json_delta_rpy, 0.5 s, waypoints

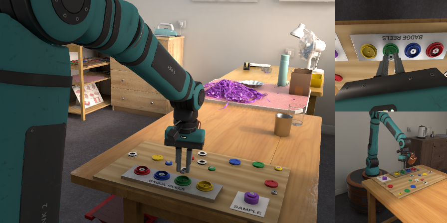R 642 -149 67, 0 0 -100, 0 100 0, 17. Camera -244 -292 508, 94 21 -29, 22 -97 3

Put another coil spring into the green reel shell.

{"arm": {"position": {"x": -2.6, "y": -0.6, "z": -13.5}, "rotation": {"roll": 0.0, "pitch": 0.1, "yaw": 0.0}, "grip": 0.10}}
